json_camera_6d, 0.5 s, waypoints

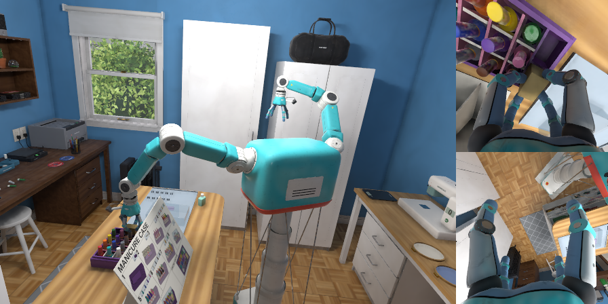R 306 -216 1619, -8 94 32, -93 5 -37, 126, tips 0 -73 123, 72 0 123, 0 72 123, -72 0 123. L -438 339 1188, -9 94 32, -94 -19 29, 45, tips 0 30 122, 20 0 122, 0 -28 122, -21 0 122. Base. Camera 824, 8 -94 -33
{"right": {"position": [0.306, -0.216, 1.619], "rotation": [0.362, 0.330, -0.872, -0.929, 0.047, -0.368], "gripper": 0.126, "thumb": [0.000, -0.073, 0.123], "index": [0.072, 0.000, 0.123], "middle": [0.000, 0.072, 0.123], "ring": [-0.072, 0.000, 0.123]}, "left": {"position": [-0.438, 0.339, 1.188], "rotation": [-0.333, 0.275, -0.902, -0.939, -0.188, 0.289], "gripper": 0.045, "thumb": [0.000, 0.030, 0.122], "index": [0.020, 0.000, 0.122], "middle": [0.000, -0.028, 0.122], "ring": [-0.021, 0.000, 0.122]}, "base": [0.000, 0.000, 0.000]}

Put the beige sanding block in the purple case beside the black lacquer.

{"right": {"position": [0.305, -0.216, 1.620], "rotation": [0.362, 0.331, -0.871, -0.929, 0.048, -0.367], "gripper": 0.126, "thumb": [0.000, -0.073, 0.123], "index": [0.072, 0.000, 0.123], "middle": [0.000, 0.072, 0.123], "ring": [-0.072, 0.000, 0.123]}, "left": {"position": [-0.438, 0.343, 1.189], "rotation": [-0.334, 0.276, -0.901, -0.938, -0.188, 0.290], "gripper": 0.056, "thumb": [0.000, 0.038, 0.122], "index": [0.023, 0.000, 0.122], "middle": [0.000, -0.032, 0.122], "ring": [-0.024, 0.000, 0.122]}, "base": [0.000, 0.000, 0.000]}
